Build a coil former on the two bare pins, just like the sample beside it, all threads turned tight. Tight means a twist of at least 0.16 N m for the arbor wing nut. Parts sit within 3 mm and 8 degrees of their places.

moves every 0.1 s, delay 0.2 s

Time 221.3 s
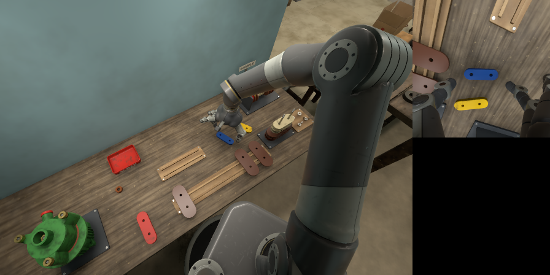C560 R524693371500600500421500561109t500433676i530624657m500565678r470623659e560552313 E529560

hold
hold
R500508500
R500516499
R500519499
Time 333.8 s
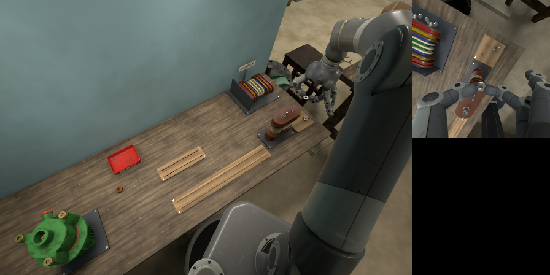C560 R605655387500600501585500447013t500480658i530600673m500516660r470612668e570545304 E529560

R486500488499488501500
R491500493499492500500
R496500497
hold
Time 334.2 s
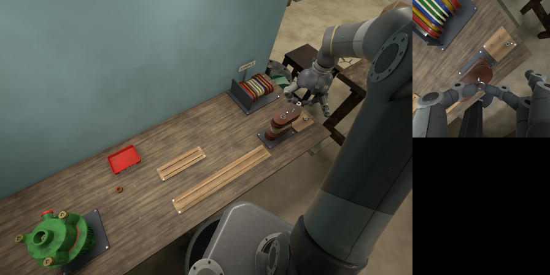C560 R596655380500600501596500473013t500480658i530600673m500516660r470612668e568539297 E529560

hold
hold
hold
R500500500
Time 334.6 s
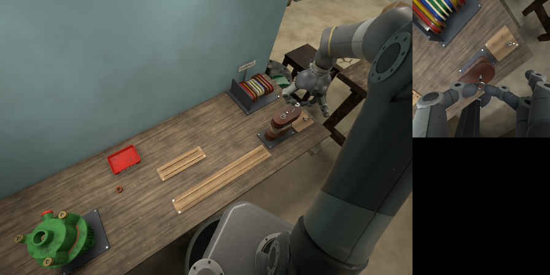C560 R595655379500600500597500477013t500480658i530600673m500516660r470612668e567539296 E529560

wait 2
R500507500
R500514501
R500516501
R499514500
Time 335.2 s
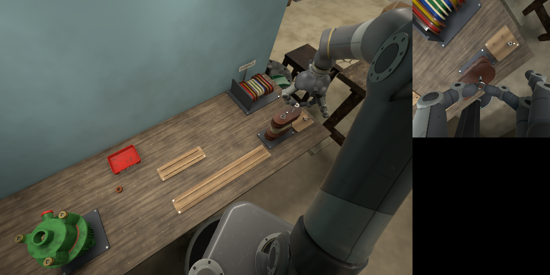C560 R595657379500600500597500476013t500480658i530600673m500516660r470612668e568539297 E529560

R499510499
R500506500
R500506500
R500507500
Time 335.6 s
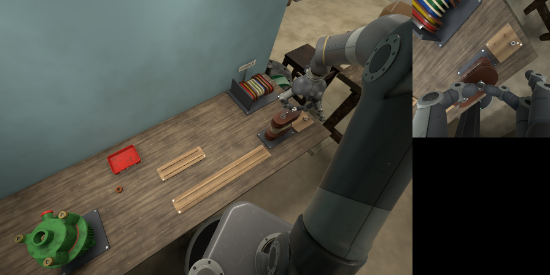C560 R595663379500600500597500476013t500480658i530600673m500516660r470612668e568541300 E529560

R500507500
R500506500
hold
R500501500
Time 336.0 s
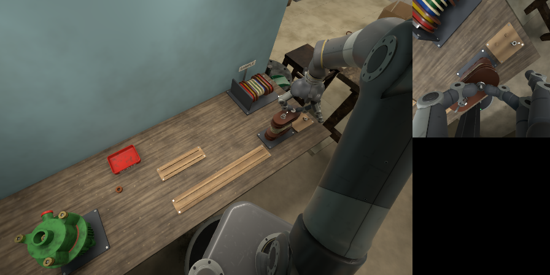C560 R595666379500600500597500476013t500480658i530600673m500516660r470612668e569542301 E529560

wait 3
Rt500502499m500498499
Rt500500499m500499500
Rt500498500m500502500
Rt500497500m500503500
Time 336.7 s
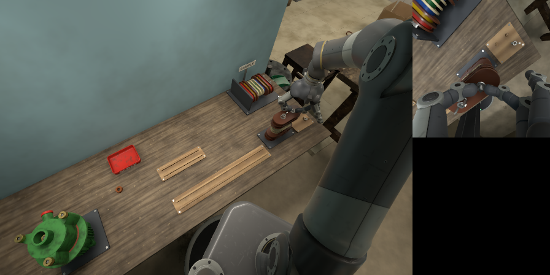C560 R595666379500600500597500476013t500480658i530600673m500516660r470612668e569542301 E529560

Ri500502499m500504500r500501499
Ri500512493r500506495
Ri500518489r500510492
Ri500518488
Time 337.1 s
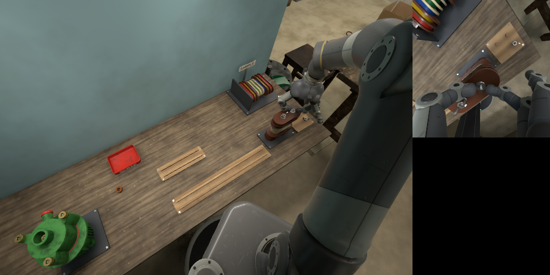C560 R595666379500600500597500476018t500478658i530601673m500519660r470611668e569542301 E529560

R501494500i500512491r500508494
R501484500500499500500i500508494r500505496
R506480502500492500500i500505496r500505496
R515483507500480501500i500503497r500505495
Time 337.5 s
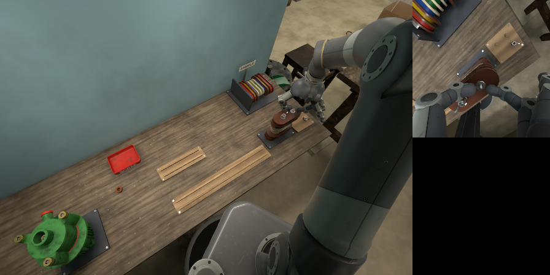C560 R595664379500600500597500476019t500477658i530620661m500520660r470619662e568542300 E529560

R523487512500471501500i500501499
R527490514500466500500i500503497r500504496
R527492513500464500500i500503497e523513504
R527494513500463500500t500501500i500504496e524515505
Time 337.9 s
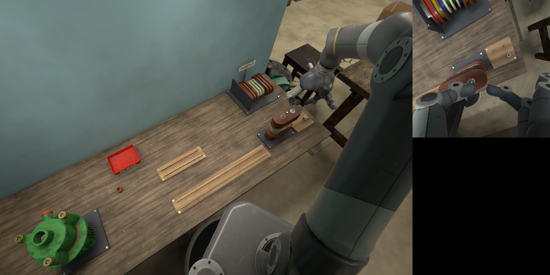C560 R602657383500600500599500510020t500477658i530621660m500520660r470621661e572542299 E529560

R528504513500464500500i500504496
R527518514500464500500i500503497r500505496
R526535513500465500500
R525549512501468500500
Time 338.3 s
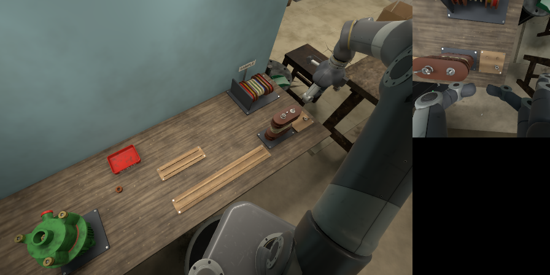C560 R613656388500600500583500556019t500478658i530621660m500520660r470621660e582549302 E529560

R522555510501471500500r500501499
R519553509501475499500i500503497
R515545508501479499500r500499501
R512537506501483500500
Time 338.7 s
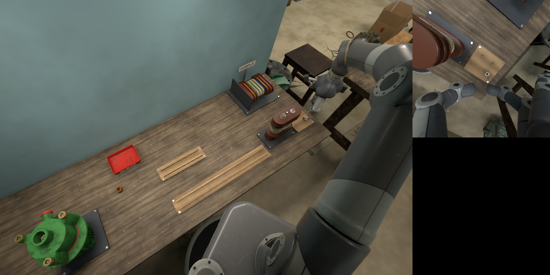C560 R625678393499600499541501591019t500478658i530620661m500520660r470626656e593565309 E529560

R510528505501487500500i500503497
R506519504501491499500i500503497
R503511502501495499500i500503497
Ri500503497
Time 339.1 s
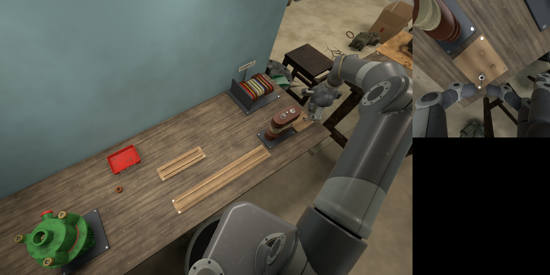C560 R630693396499600499517501599019t500478658i530618663m500520660r470625657e599579314 E529560

hold
R500500500500500500500i500505496
hold
hold
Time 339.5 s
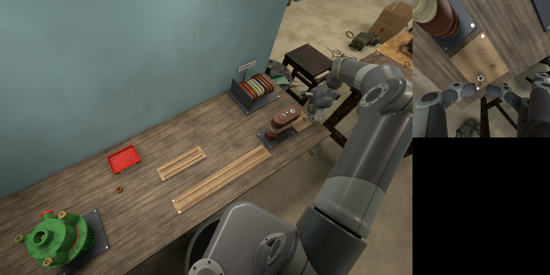C560 R631695396500600500514500599019t500478658i530615665m500520660r470625657e600581314 E529560

R500508500500502500500i500505496
R500516499500505500500i500505496
R500519499500504500500
R501517500500503500500
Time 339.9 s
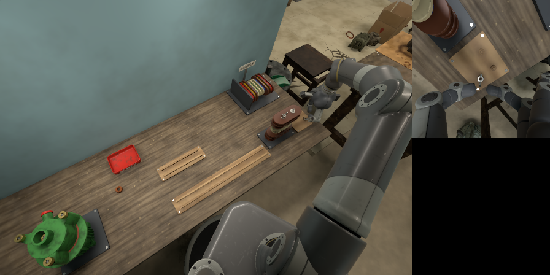C560 R631696397500600500515500599019t500478658i530621661m500520660r470625657e600582315 E529560

R500514500
R500511500
R500505500
hold
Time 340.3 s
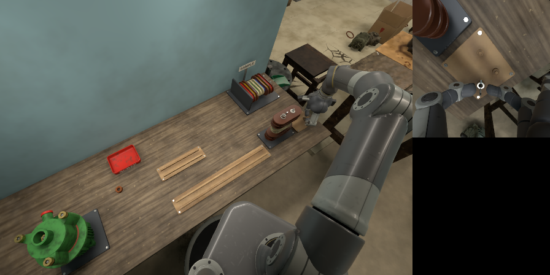C560 R631705396500600500520500598019t500478658i530625657m500520660r470625657e600586316 E529560

hold
Rt500505500m500495500
hold
Rm500495500
Rt500504500m500495500
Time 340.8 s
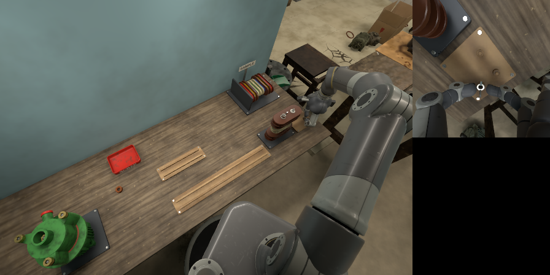C560 R631706396500600500520500598015t500480658i530625657m500518660r470625657e600587317 E529560

Rt500499500m500499500
Rt500501499i500498502m500496498r500499501
Rt500501498i500494505m500495497r500496504
Rt500503498i500493506m500494497r500494505
R500496500r500494505
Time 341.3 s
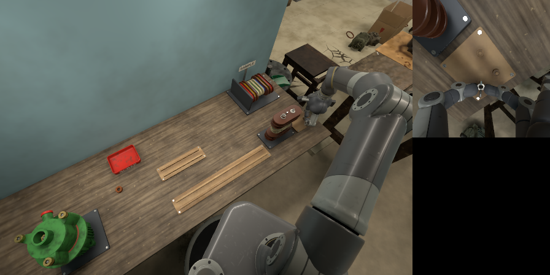C560 R631705396500600500520500598010t500482658i530624657m500515660r470624657e600587317 E529560

R500487500i500494505r500495504
R498474499500498500500i500494504r500494504
R494462497500496500500t500504498i500495504m500494497r500493505e498473489
R489454494500493500500t500505498i500495503m500493497r500492505
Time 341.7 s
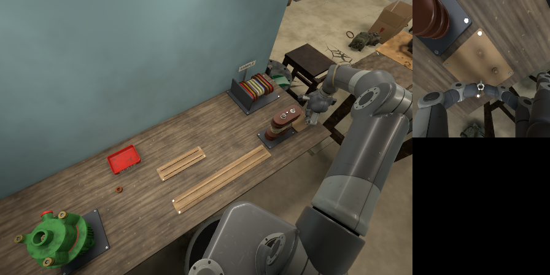C560 R631702396500600500520500598009t500482658i530617664m500514660r470618663e600585316 E529560

R485448493500491500500t500505497i500493504r500492505
R482446492500490500500t500506497i500494504m500492496r500492505
R481445492499489500500i500492505m500491496r500492505
R479448490499487501500i500492505r500492505
